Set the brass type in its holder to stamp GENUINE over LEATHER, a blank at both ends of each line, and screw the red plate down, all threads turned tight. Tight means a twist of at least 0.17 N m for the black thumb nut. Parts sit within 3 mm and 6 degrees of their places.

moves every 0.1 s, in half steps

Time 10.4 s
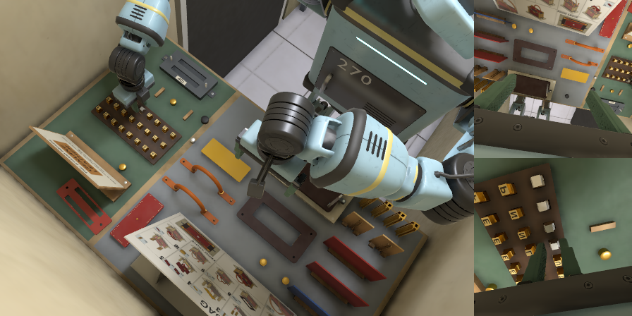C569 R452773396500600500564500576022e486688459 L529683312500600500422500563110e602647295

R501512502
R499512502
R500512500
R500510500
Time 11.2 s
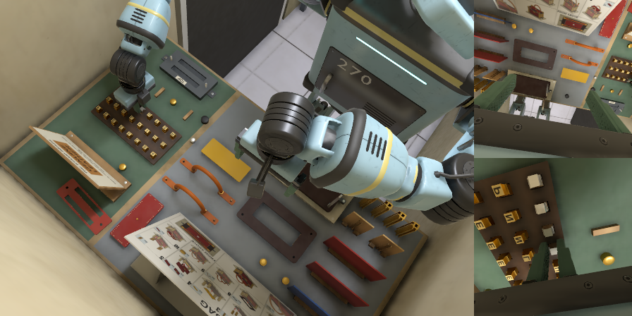C569 R452776397500600500564500576010e486689458 L529683312500600500422500563110e602647295

hold
hold
R500496500
R502484501
R504468501
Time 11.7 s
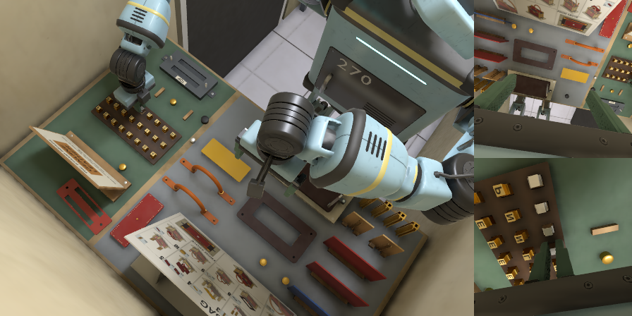C569 R452774397500600500564500576010e486688458 L529683312500600500422500563110e602647295

R512458508
R527456516
R555472532503500497500
R580490548505500495500
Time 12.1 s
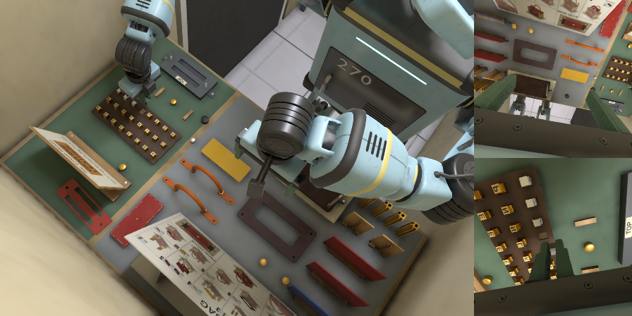C569 R458766400501600501565499576010e488683465 L529683312500600500422500563110e602647295

R591500553505500495500
R594500556506500493500
R594500556506500493500
R591500553506500493500
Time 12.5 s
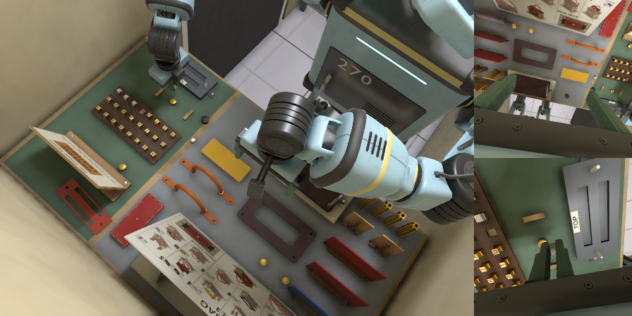C569 R479766413504600505564493576010e494676476 L529683312500600500422500563110e602647295

R575504544505500495500
R555508532503500497500
R531516517
R511524505
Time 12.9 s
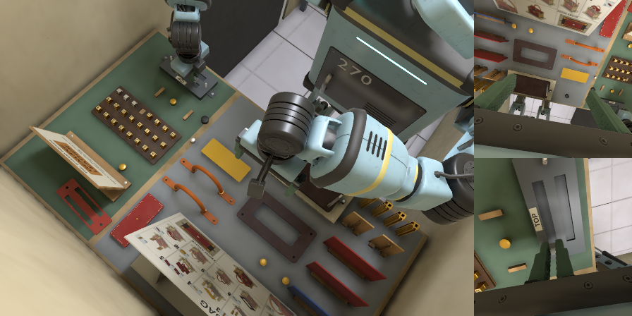C569 R492767420506600507564490576010e497672481 L530683312500600500422500563110e602647295

R502518501
hold
hold
R501508498
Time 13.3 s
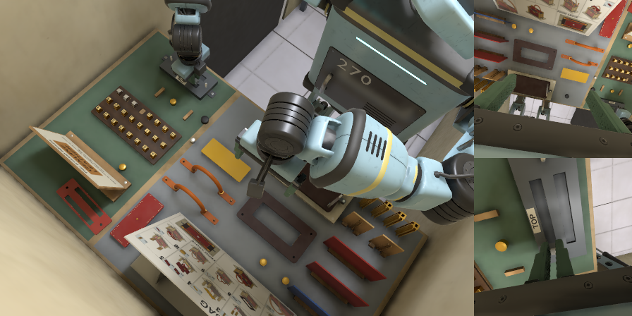C569 R492770420507599508564490576010e496673480 L529683312500600500422500563110e602647295

R499516498
R499514498
R499506498
R499504498
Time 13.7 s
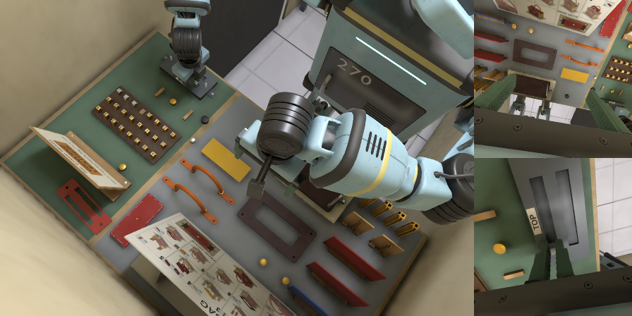C569 R492772419507599507564490576010e495674479 L529683312500600500422500563110e602647295

R499504498
R498504499497500503500
R500504500491500508500
R502504501489500509500
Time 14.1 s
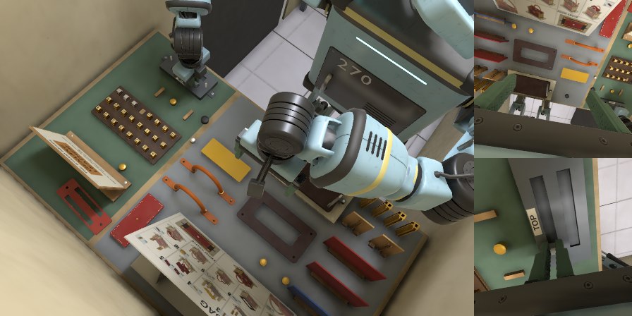C569 R492773419504600505564494576010e496674480 L529683312500600500422500563110e602647295

R502504501491502508500
R502502501495500505500
hold
hold
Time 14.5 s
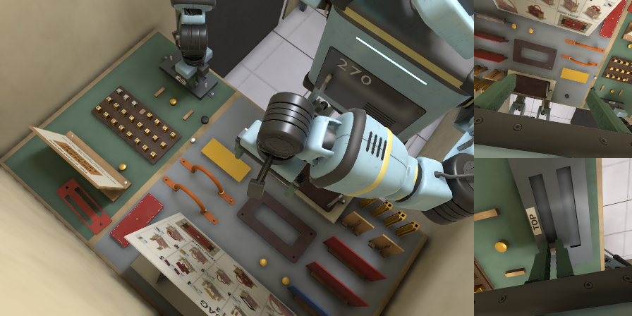C569 R492774419500600500564500576010e497672481 L529683312500600500422500563110e602647295

R500500500500500500512
hold
hold
hold
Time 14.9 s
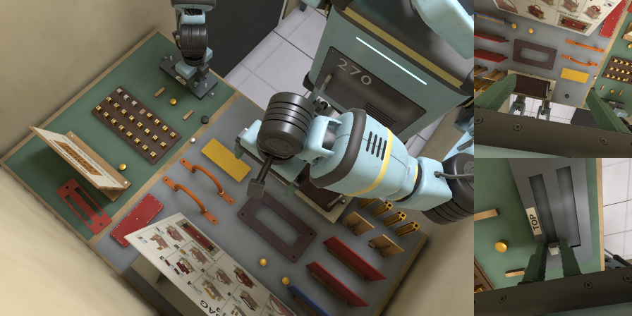C569 R492774419500600500564500576022e497672481 L529683312500600500422500563110e602647295

R500498500
R500484500
R493470494
R472472473
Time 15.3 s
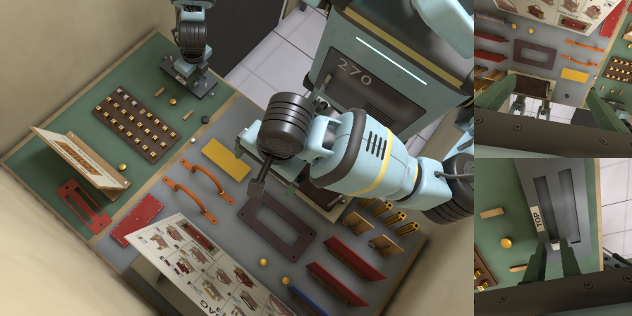C569 R491769418500600500564500576022e498671482 L530683312500600500422500563110e602647295

R449484452
R433494437
R423498428
R419498425e464542436
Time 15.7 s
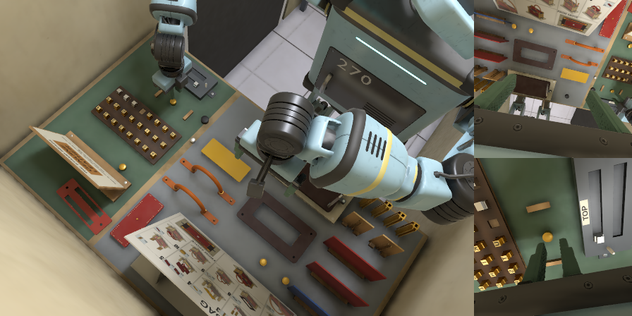C569 R475768404500600500565500576022e492679474 L529683312500600500422500563110e602647295

R421498426500500500500
R419498425
R421502428
R421500428
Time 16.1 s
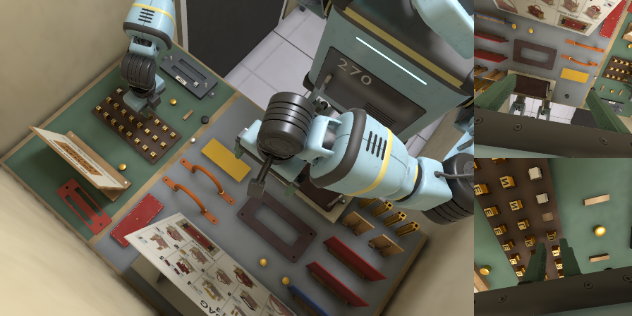C569 R458768388501600500564499576022e485687457 L529683312500600500422500563110e602647295

R425500429
R436502440
R452506457
R471516477
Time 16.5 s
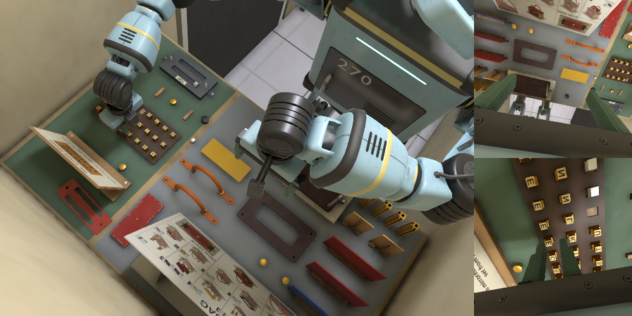C569 R445769376500600501564499576022e482692441 L529683312500600500422500563110e602647295

R486524490
R496518499
R500506500
hold
hold
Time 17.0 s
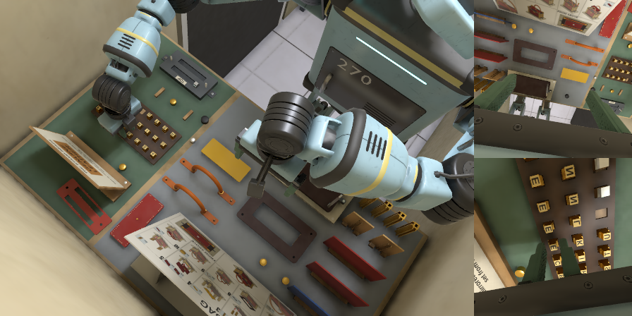C569 R444772375500600501564500576022e482694438 L529683312500600500422500563110e602647295

R500508500498500499500
R498514499
R498516499
R500514500
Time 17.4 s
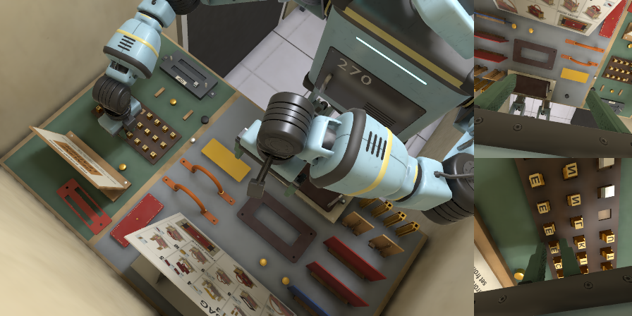C569 R444775375500600500564500577022e483695437 L529683312500600500422500563110e602647295

hold
hold
R500500500500500500478
hold
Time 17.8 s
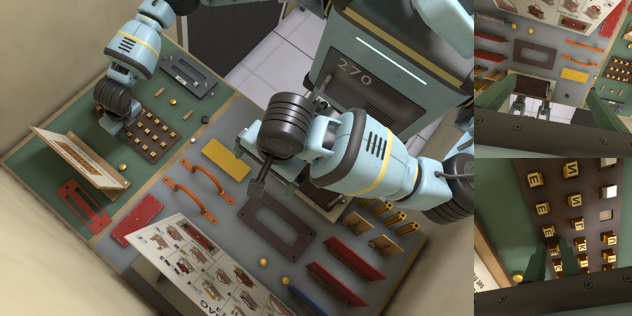C569 R444776375500600500564500577021e483696437 L529683312500600500422500563110e602647295

hold
hold
R500498500
R500484500e497486503
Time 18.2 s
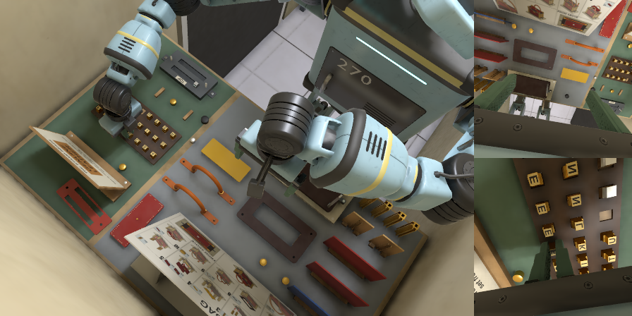C569 R444775375500600500564500577010e483696437 L529683312500600500422500563110e602647295

R501470502
R509462511
R524464524502500499500
R541476545503500497500
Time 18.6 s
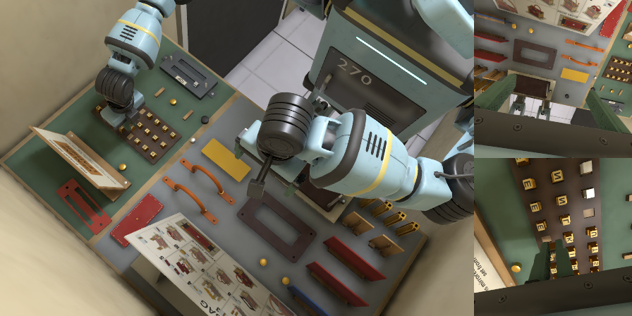C569 R448767379500600500564500576010e482691442 L529683312500600500422500563110e602647295

R559492563503500497500
R569500572503500497500
R571498572503500497500
R571500572505500495500
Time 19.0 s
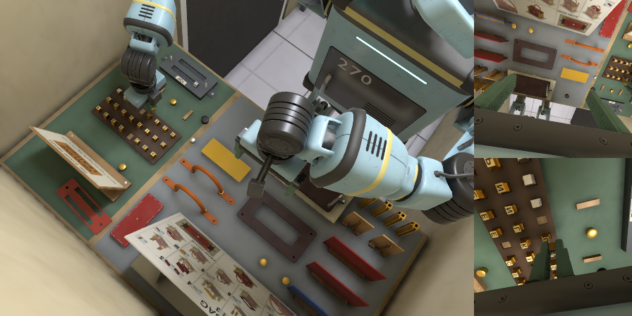C569 R463767394502600503565497576010e486686459 L529683312500600500422500563110e602647295

R573500573505500495500
R573500573504500495500
R571500572504500495500
R569500572505500497500
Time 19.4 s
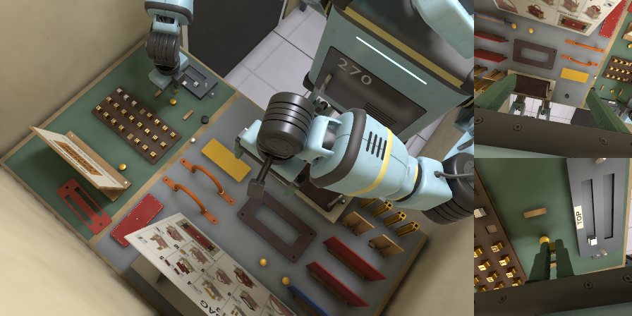C569 R479767411505600506564492576010e492679473 L529683312500600500422500563110e602647295

R566500569505500497500
R551504554
R535510537
R520518518501500498500
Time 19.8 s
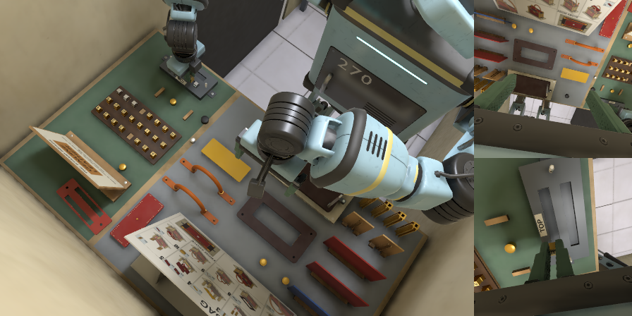C569 R489768421506600507564490576010e497672481 L530683312500600500422500563110e602647295

R508522509
R499514502
R500504500
hold
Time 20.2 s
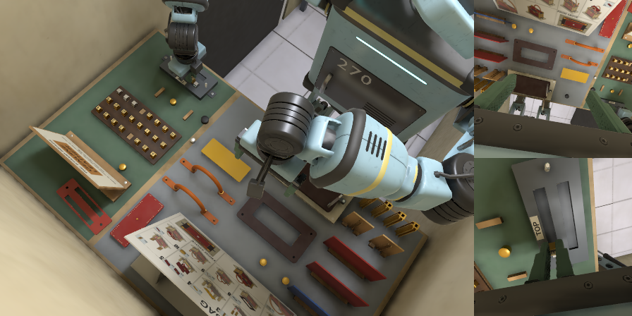C569 R490770422507599507564490576010e497672480 L529683312500600500422500563110e602647295

R500500500
hold
R501504498
R502508499
R502508499
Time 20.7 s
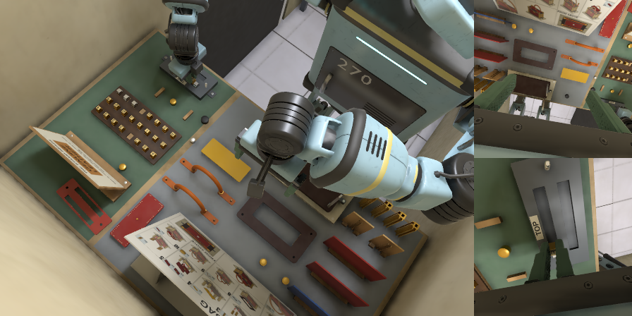C569 R490771421507599508564490576010e496673480 L529683312500600500422500563110e602647295

R501506498
R499504498
R499504498
R501504498497500503500
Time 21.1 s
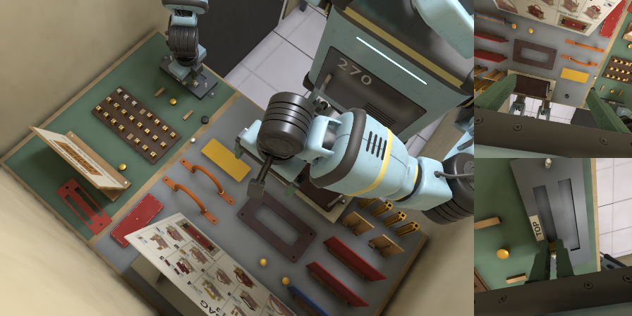C569 R490773421507599508564490576010e496674479 L529683312500600500422500563110e602647295

R500504500491502508500
R502504501489502509500
R502504501491500508500
R502502501495498505500
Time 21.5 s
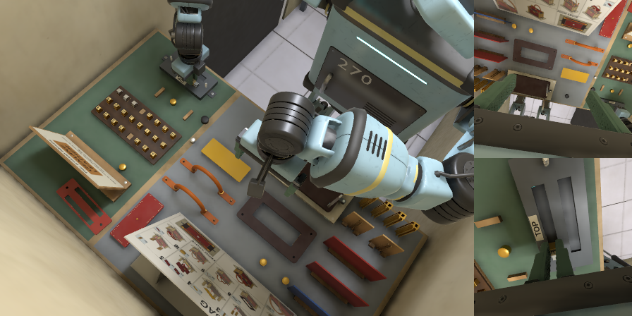C569 R490773421501600501565499576010e497672481 L530683312500600500422500563110e602647295

hold
R500500500500500500500
hold
R500500500500500500512
hold
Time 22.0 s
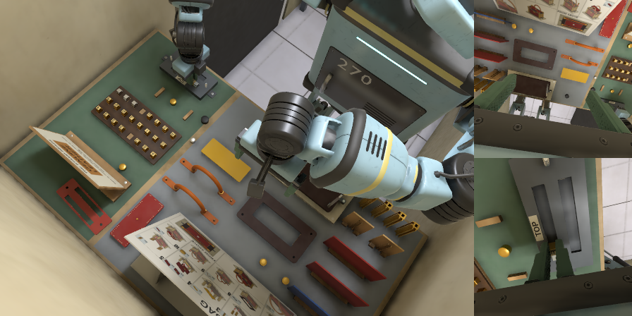C569 R490774421500600500565500576012e498671482 L529683312500600500422500563110e602647295

hold
hold
R500496500
R500484500
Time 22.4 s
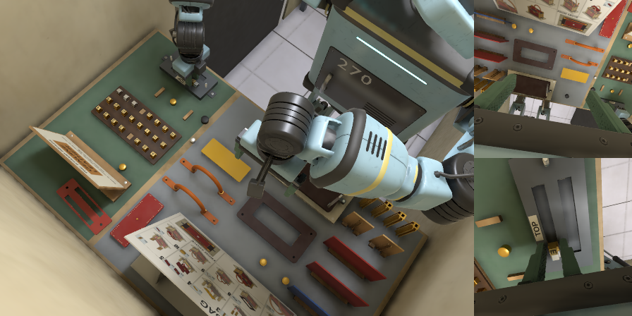C569 R490773421500600500564500576022e498671482 L529683312500600500422500563110e602647295

R495472496
R473474486
R448482473
R426492460
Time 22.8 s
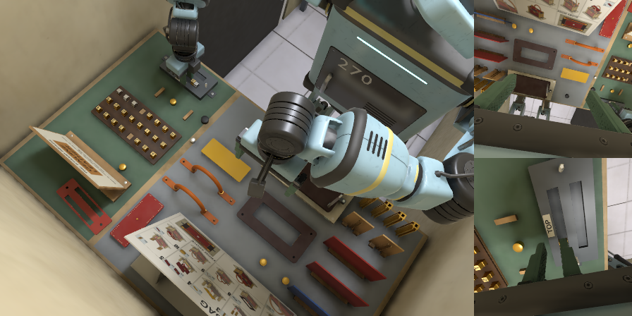C569 R484768418500600500565500576022e497671481 L530683312500600500422500563110e602647295

R414498453
R408498449
R410498451
R410500451e470532444
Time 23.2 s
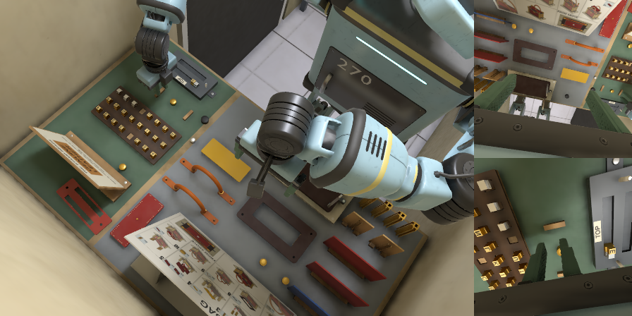C569 R465768408501600500565499576022e491680472 L529683312500600500422500563110e602647295

R410500451
R410498451
R417500456
R435504465
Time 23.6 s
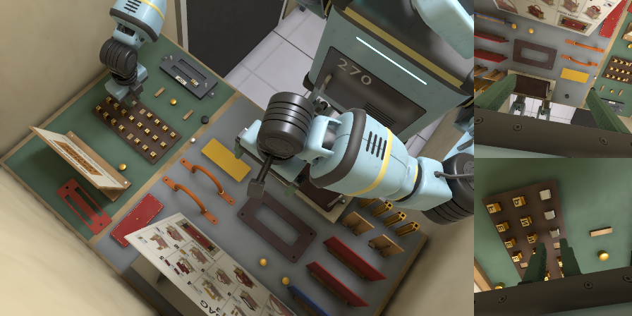C569 R445768397501600501565499576022e485687457 L529683312500600500422500563110e602647295

R455510477499500502500
R474520488
R489524495
R498516499
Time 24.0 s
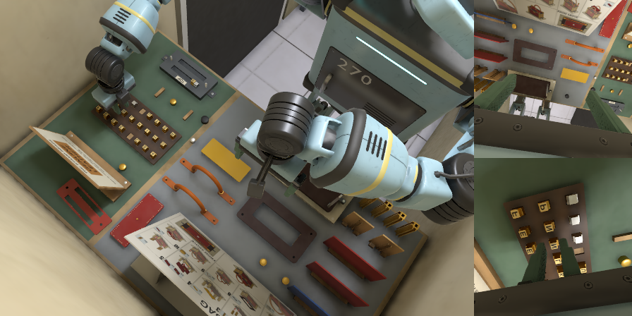C569 R439772393500600500565500576022e484690450 L529683312500600500422500563110e602647295

hold
hold
R499508502
R500514500
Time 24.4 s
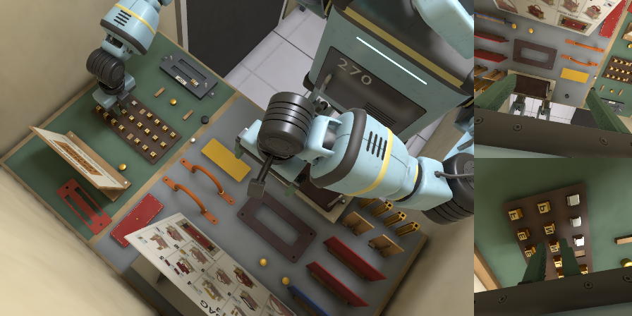C569 R439773394500600500565500576022e484691450 L530683312500600500422500563110e602647295

R502516501
R502514501
R500508500
hold
